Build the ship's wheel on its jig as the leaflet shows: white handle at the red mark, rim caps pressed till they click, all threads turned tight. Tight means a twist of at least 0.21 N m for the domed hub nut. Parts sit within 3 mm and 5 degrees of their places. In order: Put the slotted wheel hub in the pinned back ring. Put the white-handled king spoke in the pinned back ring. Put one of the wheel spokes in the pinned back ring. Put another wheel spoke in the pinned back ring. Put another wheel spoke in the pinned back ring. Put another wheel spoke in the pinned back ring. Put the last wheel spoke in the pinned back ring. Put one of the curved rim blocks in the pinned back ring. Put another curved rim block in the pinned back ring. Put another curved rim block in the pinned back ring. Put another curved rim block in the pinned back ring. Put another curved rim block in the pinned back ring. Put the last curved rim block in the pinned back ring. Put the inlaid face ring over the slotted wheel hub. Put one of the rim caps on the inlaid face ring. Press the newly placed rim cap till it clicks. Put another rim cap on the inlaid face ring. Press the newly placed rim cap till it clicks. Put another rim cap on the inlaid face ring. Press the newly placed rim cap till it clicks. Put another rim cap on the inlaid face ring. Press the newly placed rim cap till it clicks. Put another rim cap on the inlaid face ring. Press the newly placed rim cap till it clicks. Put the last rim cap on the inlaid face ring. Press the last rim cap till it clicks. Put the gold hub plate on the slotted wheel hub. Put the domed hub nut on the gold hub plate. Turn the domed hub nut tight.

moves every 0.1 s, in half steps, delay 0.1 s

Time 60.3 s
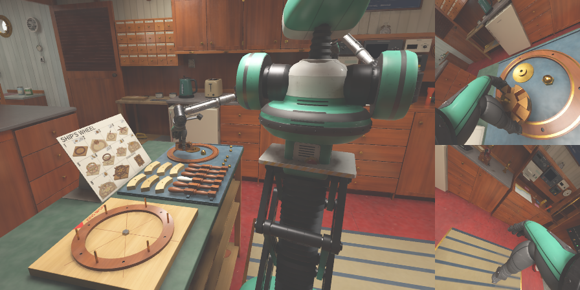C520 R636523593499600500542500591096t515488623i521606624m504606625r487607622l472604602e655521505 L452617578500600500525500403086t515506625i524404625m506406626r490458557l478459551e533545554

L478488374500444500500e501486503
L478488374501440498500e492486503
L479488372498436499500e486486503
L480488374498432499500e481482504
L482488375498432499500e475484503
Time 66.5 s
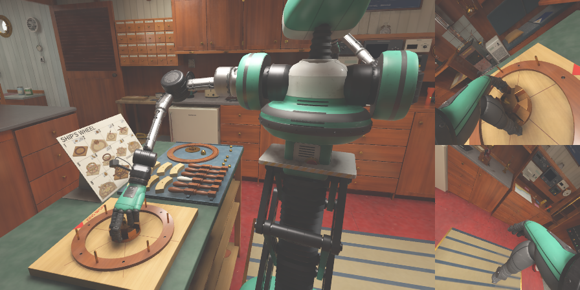C520 R636523593500600500542500591096t515488623i521606624m504606625r487607622l472604602e655521505 L427628418492600497521505598087t514508624i524406626m506407626r490457556l478459551e459531507

hold
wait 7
L504498500t500488503i499508501m500508500
Lt499500500i500501500m500501500
Lt500501500i500499500m500499500
Li500499500m500498500
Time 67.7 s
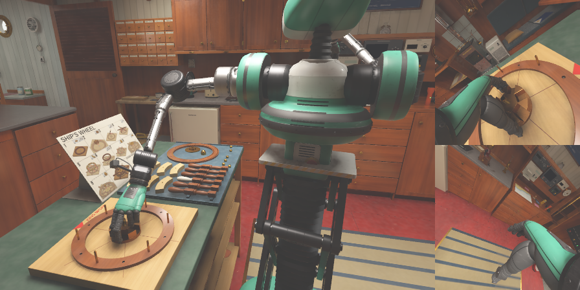C520 R636523593499600500542500591096t515488623i521606624m504606625r487607622l472604602e655521505 L427628418491600497521505598090t515511623i524405626m506406626r490457556l478459551e459531506

L501500503t500499500i500498500m500498500
Lt500501500i500498500m500497500
Li499492499m500489499r500502503l500501503
Lr500501503
Li500495499r500502507l501502506
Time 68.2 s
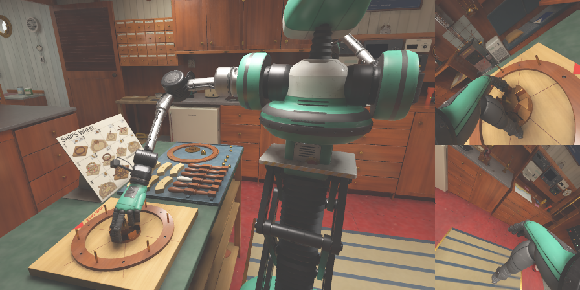C520 R636523593499600500542500591096t515488623i521606624m504606625r487607622l472604602e655521505 L428628418491600496521505598096t515513623i524400625m506401626r490457557l478459551e459531507

hold
Lr500500504l500500503
Lr500500502l500500502
Lr500500502
Ll501500502
hold
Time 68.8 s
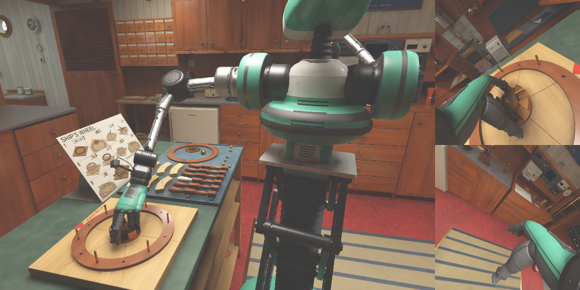C520 R636523593499600500542500591096t515488623i521606624m504606625r487607622l472604602e655521505 L427628418491600497521505598096t515513623i524395624m506394625r490459565l478461558e459531507

Lr500501501
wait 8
L498500499
hold
hold
hold
L500470500t500489502i500505501m500506500
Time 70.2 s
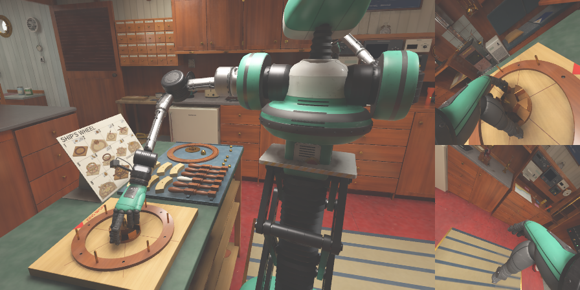C520 R636523593499600500542500591096t515488623i521606624m504606625r487607622l472604602e655521505 L427628418491600497521505598096t515513623i524395624m506394625r490460566l479460559e459531506

L504442506t500484502i500511501m500512500
L514428529t500485501i500512500m500513500
L530434557501500498500t500502500i500511500m500512500
L547462585i500511500m500512500
L556490603501502496500i500513500m500512500
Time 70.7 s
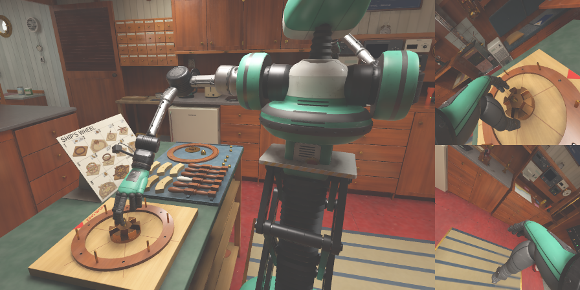C520 R636523593499600500542500591096t515488623i521606624m504606625r487607622l472604602e655521505 L430615424492600497521505598076t515498625i524408625m506408625r490460566l479460559e464527518

L562506612i500511500m500512500e566472585
L564512613502500494500t500501500i500512500m500512500e571466577
L564512613502500494500i500512500m500512500e570454562
L562512610504500495500t500499500i500502500m500501500
L553510591t500489501i500501499m500501499r500500499l500500499
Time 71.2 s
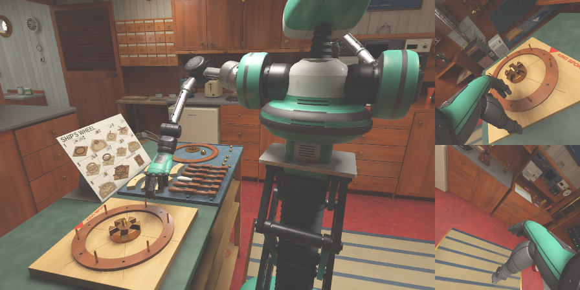C520 R636523593500600500542500591096t515488623i521606624m504606625r487607622l472604602e655521505 L446615452495600497522504597065t515507625i524427626m506427625r490460566l479460559e481518539

L541508572501500496500t500499500i500503500m500502500r500499500l500501500e522436498
L532508566501502496500t500496499e537468514
L532508572503502497500t500494499m500504500r500500501
L544506590503500497500t500491499i500502500m500504500
L560508605501500496500t500489500
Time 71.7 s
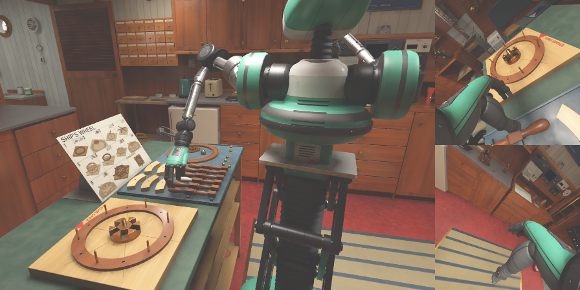C520 R636522593500600500542500591096t515488623i521606624m504606625r487607622l472604602e655521505 L457617473497600499523501597054t515499625i524432626m506430625r490459566l478461559e496509547

L563510608501500496500t500487500i500501500e659530538
L558512600501500496500t500486500e635522512
L546518586t500487500e603512501
L534530567503500497500t500496500i500502500m500502500r500500499e568522496
L519538544t501487497i499507498m500507498r500500497l501499498e529524498
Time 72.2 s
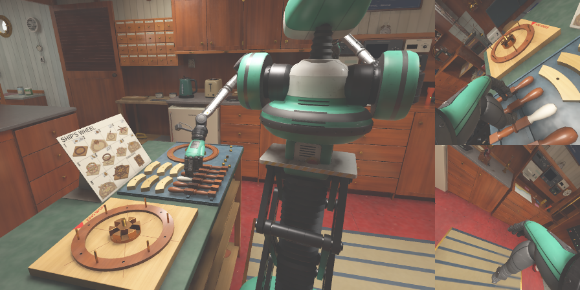C520 R637524593499600500542501591096t515488623i521606624m504606625r487607622l472604602e655522505 L473620499499600499524501597033t515480624i524433625m506433625r490460567l478461559e535518556

L509538521t500497500i500499500m500499500r500500499l500499500e504522501
L503522510t500496500i500500499m501500500e491510501
L500506504t500491498i500503499m500502499r500500499l500500499e497500501
Lt500500501i500498501m500498501r500500501l501500501e496496500
Li500497501m500497501
